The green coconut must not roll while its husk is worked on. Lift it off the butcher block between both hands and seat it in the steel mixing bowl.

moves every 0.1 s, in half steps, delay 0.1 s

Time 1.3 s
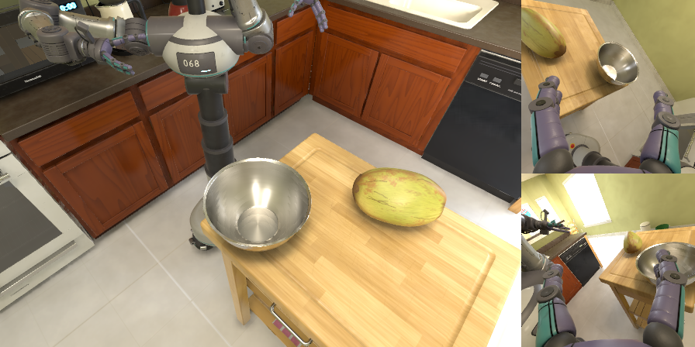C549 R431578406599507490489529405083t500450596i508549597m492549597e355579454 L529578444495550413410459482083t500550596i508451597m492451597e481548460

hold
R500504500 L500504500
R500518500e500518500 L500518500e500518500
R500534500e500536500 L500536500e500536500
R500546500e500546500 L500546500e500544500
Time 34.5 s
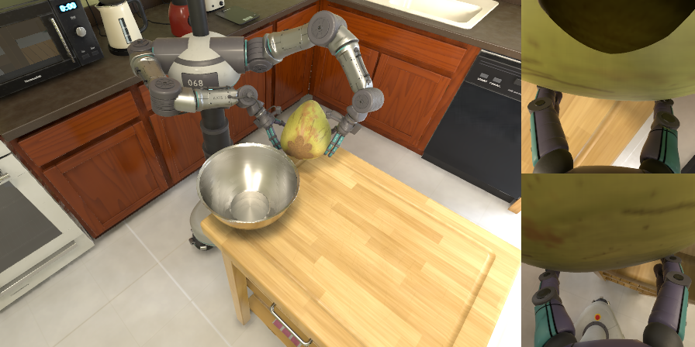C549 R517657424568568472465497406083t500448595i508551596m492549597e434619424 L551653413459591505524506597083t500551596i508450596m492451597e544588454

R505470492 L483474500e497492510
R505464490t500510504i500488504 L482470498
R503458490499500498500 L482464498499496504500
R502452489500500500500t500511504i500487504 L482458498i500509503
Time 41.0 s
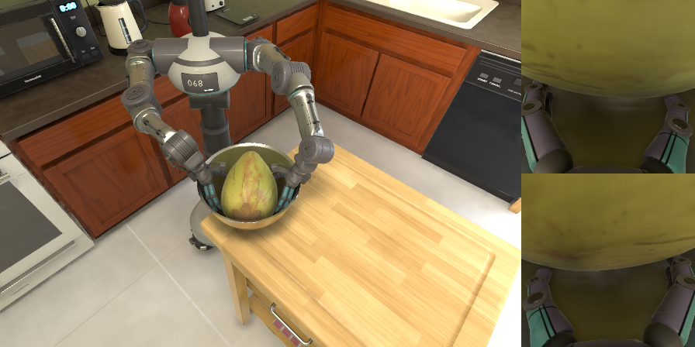C549 R473656370549587489489494401083t500441590i508555592m492558591e417621418 L510656368450586493497507600083t500559590i508443592m492443592e519605424

R495480504m500501500 L508482505
R497478503i500502500 L507480502m500495497
R498476501i500503498 L505476502m500495497
R497472503i500503498 L506470504
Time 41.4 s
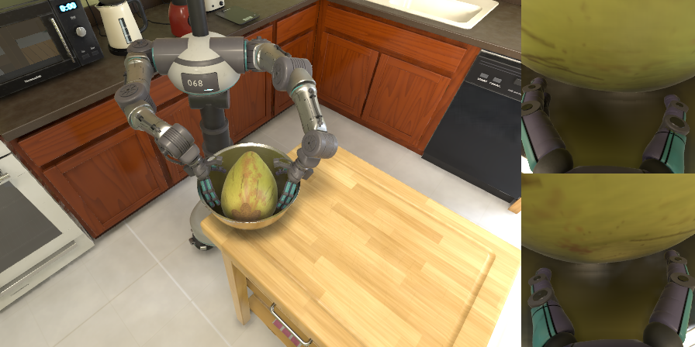C549 R472651370550586489489493401083t500441591i508556593m492559591e415619418 L511652369449586493497507600083t500558591i508442591m492441591e519603425

R496468506 L508466504
R494462506 L506462506
R495458508 L507458508m500499499
R492452513 L511454513m500502501
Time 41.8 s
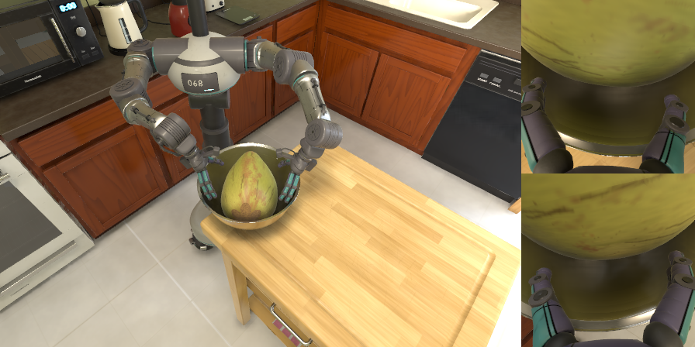C549 R471643372550586489489493401083t500441591i508557592m492559591e413615417 L512644370449586492497507600083t500558591i508442591m492438589e520598426

R488448519 L513448519m500503502
R487448522 L514448521m500503502
R485452524e477482500 L514450522
R487456524 L514456522
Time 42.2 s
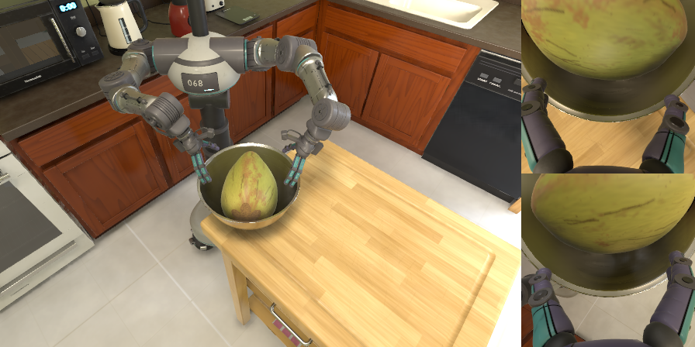C549 R468633376550586489489493401083t500441591i508557592m492559591e407609418 L515633374449586492497507600083t500558591i508442591m492441591e522591431

R488460521 L514460521
R490472514 L509472514
R496486506 L505486507
L501496502
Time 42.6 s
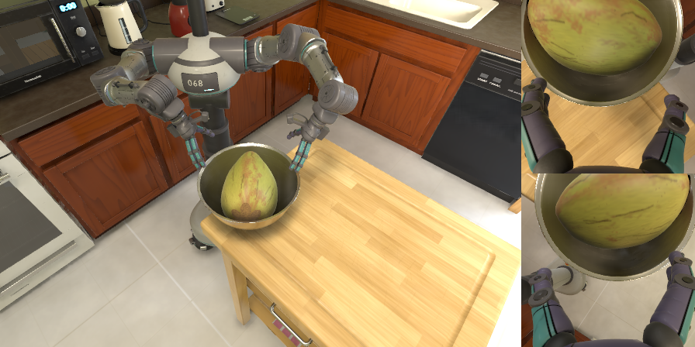C549 R466627379550586489489493401083t500441591i508557592m492559591e404607418 L517627377449586492497507600083t500558591i508442591m492441591e523588433

R501500502
hold
hold
R502500510492500503500t500497498i500504498m500502498 L509494512495496493500
R503500520483498506500t500494495i500507495m500506495 L520486525489492487500
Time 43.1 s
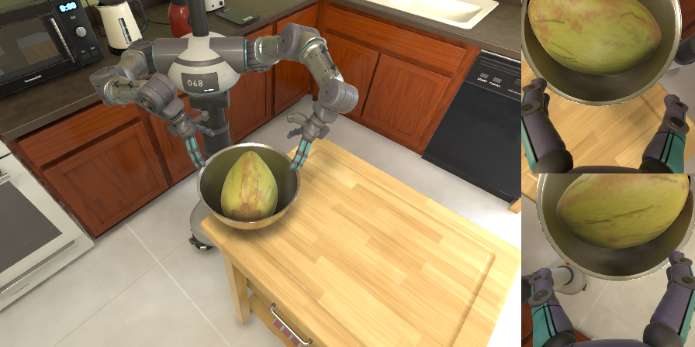C549 R466627379550586488489493401083t500441591i508558592m492559591e403606418 L518627377450586492497507600083t500558591i508442591m492441591e523586435

R501500527476496509500t500491492i500510493m500509493 L526480535484490485500
R501504532473496508500t500489491i500511491m500512491 L531480540481490481500
R502504535469494509500t500490492i500510492m500510492e476494504 L535478545480488480500
R503504539468494512500e482494504 L537476548479486478500
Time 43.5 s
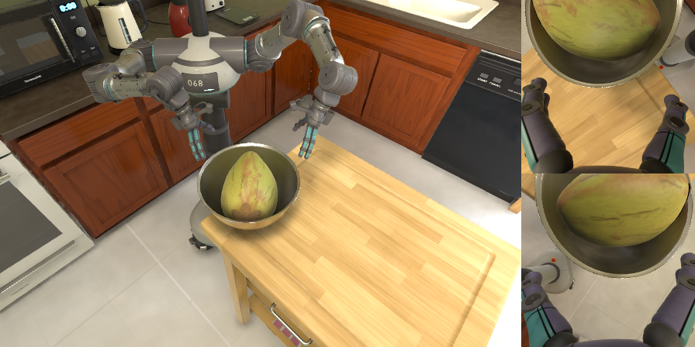C549 R467627385545585473493474404083t500431583i508568584m492569584e398604419 L524623385462590477491521597083t500558591i508442591m492441591e526574449

R504504541465494510500i500504496 L538474548477486477500
R503506539465494510500 L536476547477486477500e468458565
R507512531468494512500 L533480545480486480500e420454533
R510518522472496510500 L532478542482486479500e397462509
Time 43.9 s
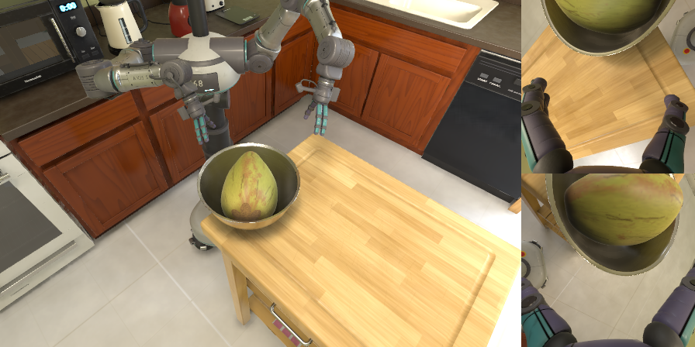C549 R468629393540579454501450414083t500427579i508573580m492573580e396602420 L532618395481589459486539591083t500558591i508442591m492441591e518564462

R516528515469496509500 L533476539479488478500e405476502
R525540510467494510500 L534478541480488480500e422486502
R528546507466494512500 L533480539481488481500e439492503
R528546507466494512500 L529482534483488483500e455498504
